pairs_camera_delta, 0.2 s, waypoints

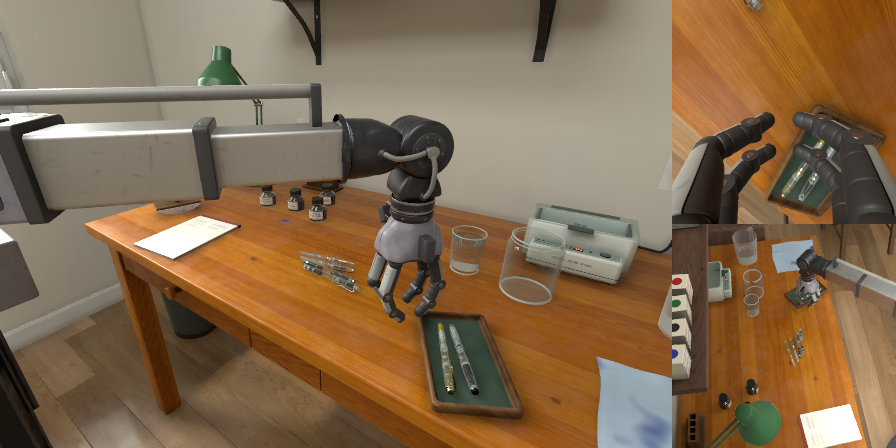R 106 125 545, 1 91 40, 94 -15 31, 17, tips 18 -16 147, 18 16 146, -18 17 147, -18 -16 147. Camera 392, -1 -91 -41

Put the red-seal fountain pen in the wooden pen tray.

position x=-71 y=-37 z=+85 rotation rx=-0.1 ry=-22.2 rz=-9.6 grip=+1 thumb thumb_x=+0 thumb_y=+0 thumb_z=+0 index index_x=+0 index_y=+0 index_z=+0 middle middle_x=+0 middle_y=+0 middle_z=+0 ring ring_x=+0 ring_y=+0 ring_z=-1
